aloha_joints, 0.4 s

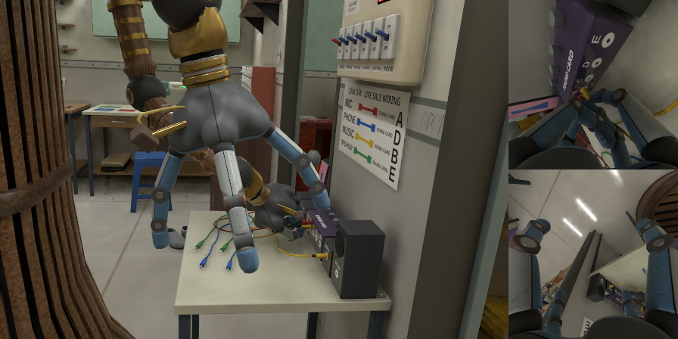R joints 106 76 -127 133 43 -63 -50, 397 -459 1048, 25 0 -97, 1 100 0, 195, tips 0 -110 179, 109 0 179, 0 109 179, -109 0 179. L joints 14 8 -68 71 -44 -74 144, 599 25 817, 66 37 -65, -1 -86 -51, 0, tips 0 5 174, -27 0 110, -1 -14 169, 15 0 140. Torso joints 612. Base. Camera 356 -945 1248, 11 96 -26, 99 -10 4
[0.241, 0.148, -1.190, 1.244, -0.761, -1.283, 2.521, 0.00, 0.000, 0.005, 0.174, -0.027, 0.000, 0.110, -0.001, -0.014, 0.169, 0.015, 0.000, 0.140, 1.857, 1.328, -2.224, 2.318, 0.757, -1.096, -0.867, 1.00, 0.000, -0.110, 0.179, 0.109, 0.000, 0.179, 0.000, 0.109, 0.179, -0.109, 0.000, 0.179, 0.612, 0.000, 0.000, 0.000]

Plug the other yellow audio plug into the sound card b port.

[0.238, 0.150, -1.186, 1.240, -0.772, -1.281, 2.532, 0.00, 0.000, -0.011, 0.163, -0.026, 0.000, 0.114, 0.000, 0.002, 0.159, 0.022, 0.000, 0.128, 1.856, 1.327, -2.224, 2.316, 0.758, -1.096, -0.867, 1.00, 0.000, -0.110, 0.179, 0.109, 0.000, 0.179, 0.000, 0.109, 0.179, -0.109, 0.000, 0.179, 0.613, 0.000, 0.000, 0.000]
